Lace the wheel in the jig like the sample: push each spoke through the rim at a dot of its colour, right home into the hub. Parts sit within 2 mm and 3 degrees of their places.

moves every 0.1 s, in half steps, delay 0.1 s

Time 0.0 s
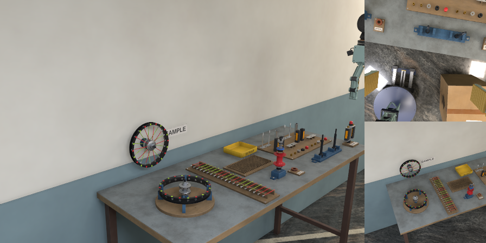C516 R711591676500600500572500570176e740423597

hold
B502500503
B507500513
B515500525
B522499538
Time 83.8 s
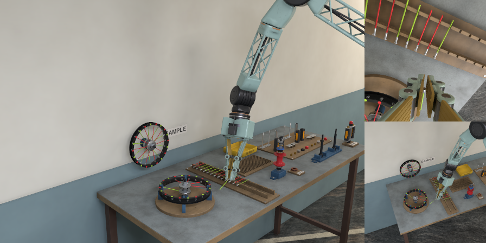C516 R550661607482593468580495440005e609474613

R497498508495566494500
R498498505496542495500
R497500504498520496500
R498500501499506498500
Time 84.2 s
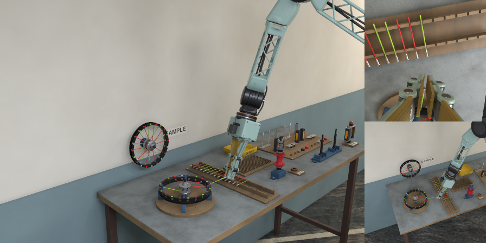C516 R549660609472593476541489410005e611471612

hold
hold
hold
R497498499
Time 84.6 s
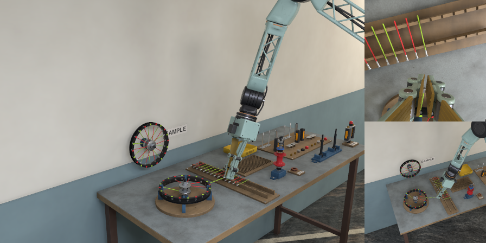C516 R549660609472593476539488409005e611471611

R495498498
R492500497
R486502494
R480504490
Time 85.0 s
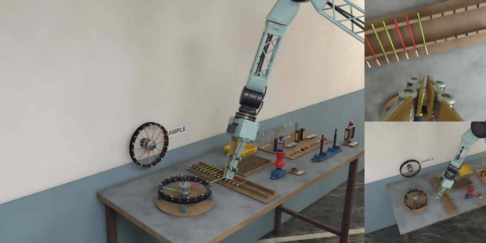C516 R548660609472593476539488409005e611471611

R472506487
R466506485
R461506483
R457504481
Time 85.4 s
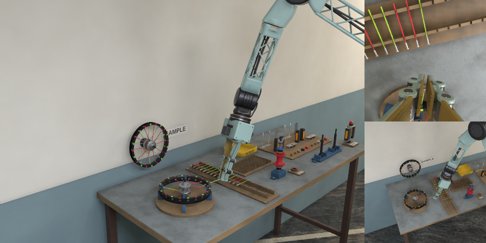C516 R542661606473593476539488409005e608474608

R460506482
R465506483499500503500
R469506486
R478502491
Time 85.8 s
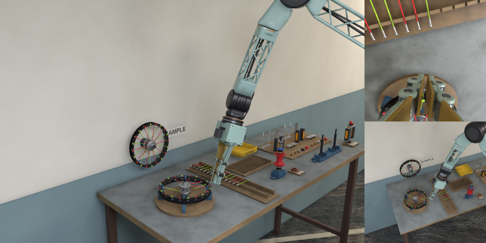C516 R533663602472593476539488409005e604477604

R486500494
R489500496
R489502496
R492502497
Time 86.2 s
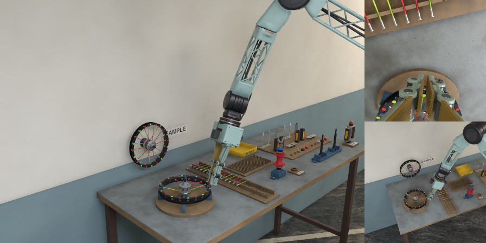C516 R530663600472593475539488409005e603478603

R492500497
hold
hold
R497500499500500500510
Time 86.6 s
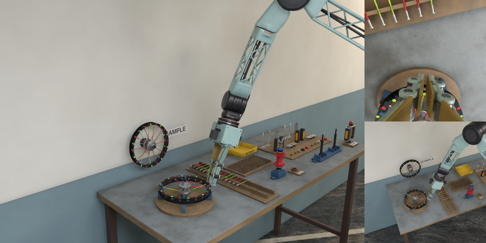C516 R529663600472593475539488409005e602479603

R497500499500500500504
hold
R499500498
hold
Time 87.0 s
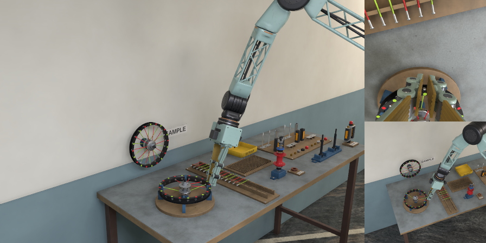C516 R529664600472593476539488409010e602479603

R505498502
R513498505
hold
R504498503
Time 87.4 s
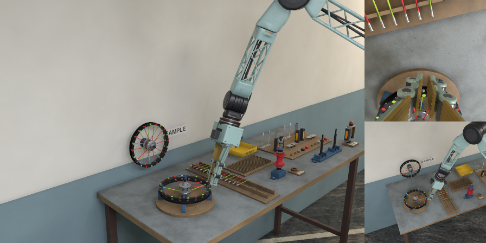C516 R531663600472593476539488409010e602479603

hold
hold
hold
R500502500500500500490
R500500500
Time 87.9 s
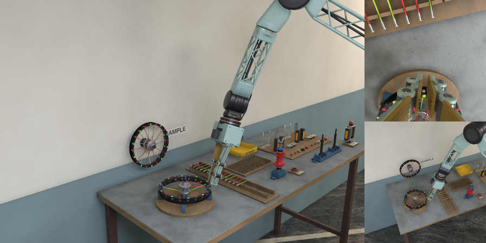C516 R531663601472593475539488409010e603478603

hold
hold
hold
R494502496
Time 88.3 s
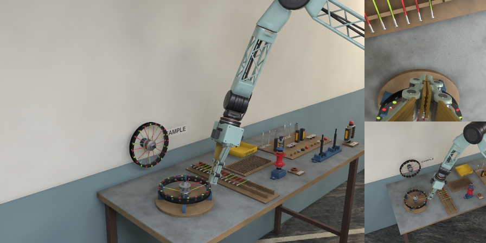C516 R531663601472593475539488409000e603478603

R488502494
R489502496
R495502498
hold
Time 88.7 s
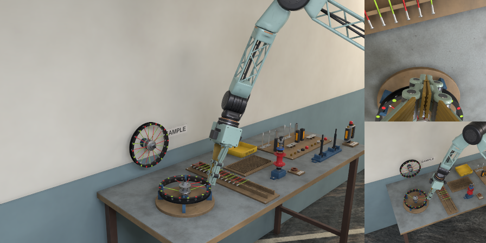C516 R529663600472593475539488409000e602479603

hold
R508494503
R517488507500498500500
R521486507503492501500
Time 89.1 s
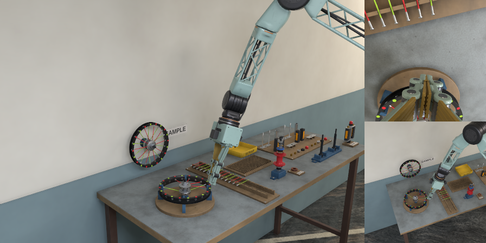C516 R530663600472593475540488409000e602479603

R519492507503482501510
R517498503505460502500
R515500504509436505500
R514500502512422506500
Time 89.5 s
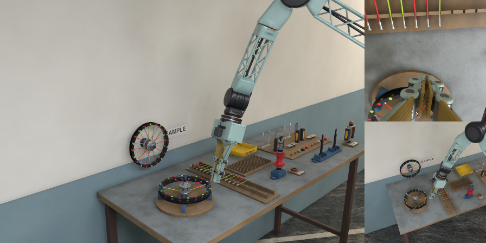C516 R534661602475593473559492420008e604477604

R514502502511416504500
R513502500509414505500
R513502500509414505500
R513502500508414503500
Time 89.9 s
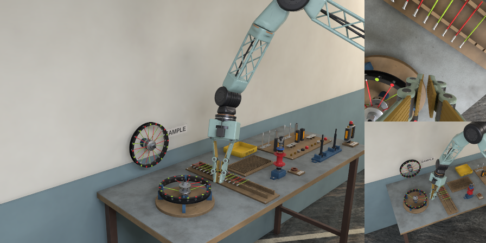C516 R537661602490595469596501471010e603480606

R513504500507414501500
R512506501507414501500
R512504501506416499500
R511502499505416497500
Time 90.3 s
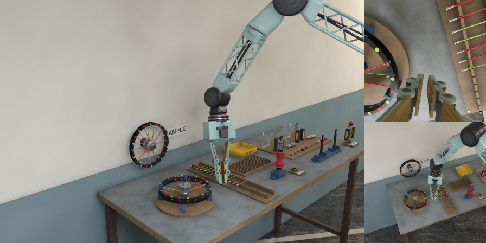C516 R540662602507596473594503535010e599484603

R513506498505416497500
R513506500505416496500
R513504500504416494500
R512506501505416491500
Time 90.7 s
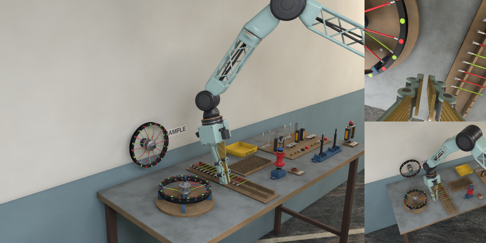C516 R543663603523596485554500584010e594488596

R513506500506418488500
R513508500505418487500
R514508502506418484500
R515508504507420481500
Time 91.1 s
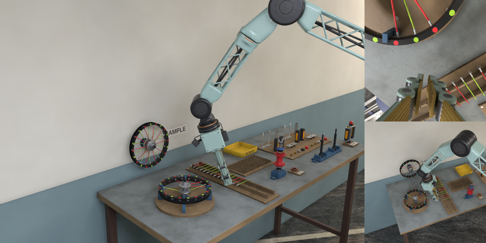C516 R546664603534594505494497600010e590491586

R516510506507422481500
R519514507507430481500
R519516507507442483500
R516516506506462488500
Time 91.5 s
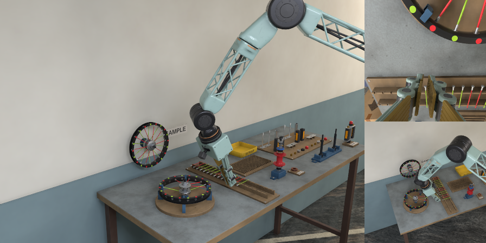C516 R549666605537589527442499581010e586494575

R513514505504482494500
R511508504
hold
hold
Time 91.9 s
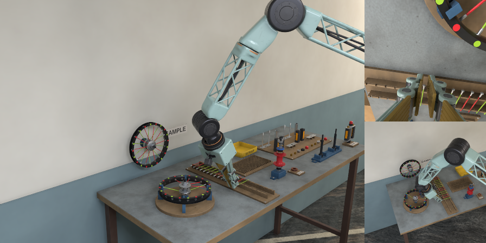C516 R552669606537587534432500573010e585496571

R500500500500500500500
R500502500
R503510501
R503520501
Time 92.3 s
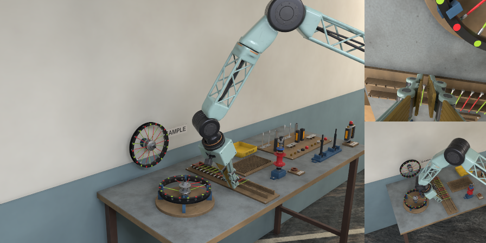C516 R552669606537587534432500573010e585496571

R504522505
R505518506
R507512505
R507506505
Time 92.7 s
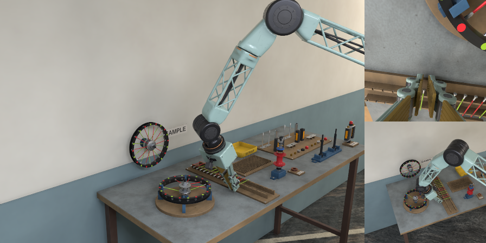C516 R553673607537587534432500573010e584499571

R504500505
R502500504
hold
hold
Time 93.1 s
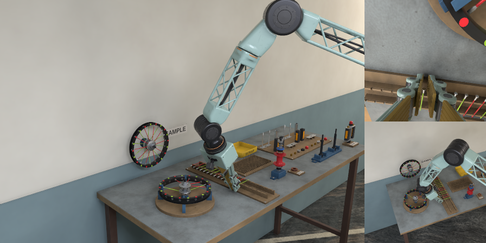C516 R554673608537587534432500573010e584499572

R502500499500500500490
hold
hold
hold
hold
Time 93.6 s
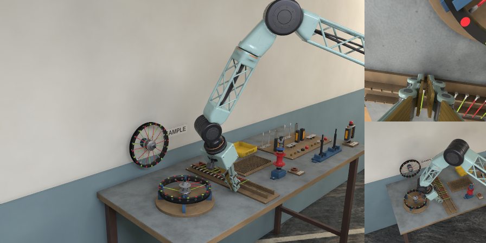C516 R554673608537587534432500573005e584499572

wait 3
R493496495
R488490488
R479476479500502500500
R473466477501506502500
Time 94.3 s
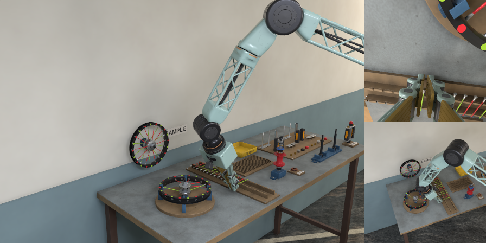C516 R552672606537587534432500573005e584499571

R472464487501524506500
R474472501500544513500
R475478517498564519500
R476482525500580522500
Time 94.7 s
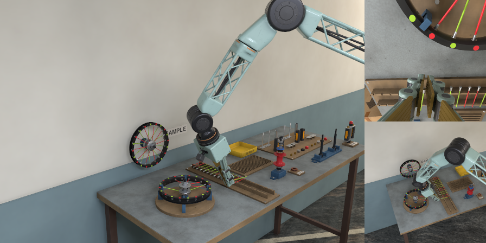C516 R546665604538589527451495587005e585496571

R476484529500586522500
R478488533499588521500
R480490536498588519500
R480494541497590517500
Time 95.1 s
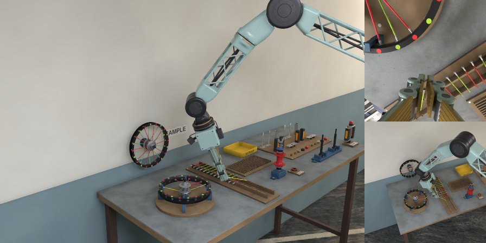C516 R541662611534594505513490599005e589494586

R480494541498590514500
R481496543498590514500
R481498543497590512500
R481498543496590511500
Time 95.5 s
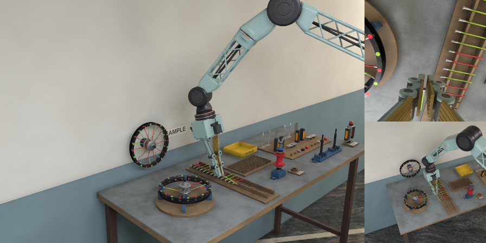C516 R537660619521597486572494569005e594492602

R480500541493590508500
R481498538492590506500
R481498538490590507500
R481498534489588505500
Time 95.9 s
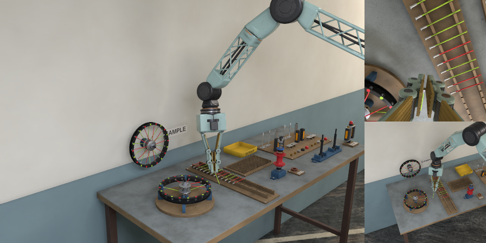C516 R532660627503596473600500509005e600491615

R480500527488580503500
R481500520488568503500
R485500514493544503500
R488500508496520502500
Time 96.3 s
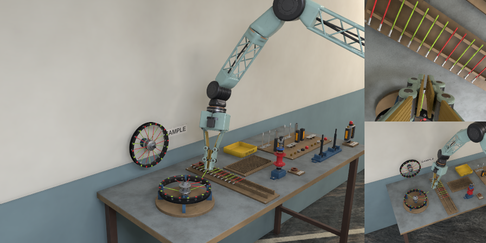C516 R528660633485594469589500455005e605488623

hold
R497500499500502500500
hold
R500500500
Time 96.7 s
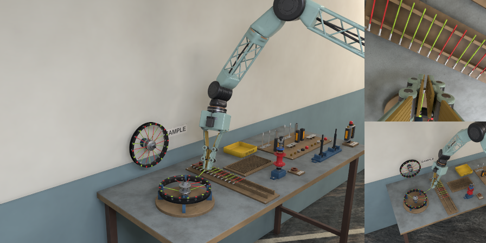C516 R527660633482593469587500450005e606488624

hold
R499500498
R497500495
R494502492
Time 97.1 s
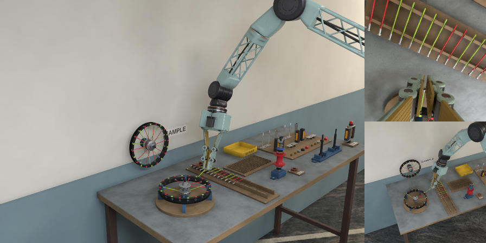C516 R527660633482593469587500450005e606488624

R491502486
R488504479
R487506473
R483506468
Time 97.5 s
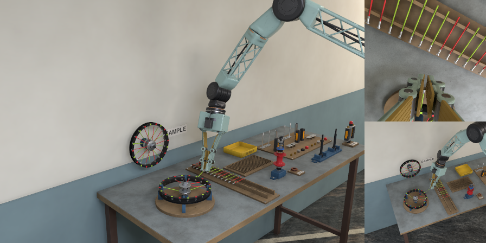C516 R525661629483593469587500450005e605489622

R480506463
R478506459
R479508461
R482506467
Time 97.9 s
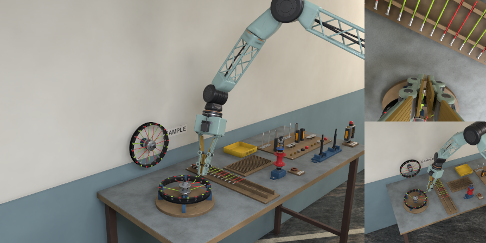C516 R520662621483594469587500450005e601490617

R484506472
R489504481
R492502488
R495500489
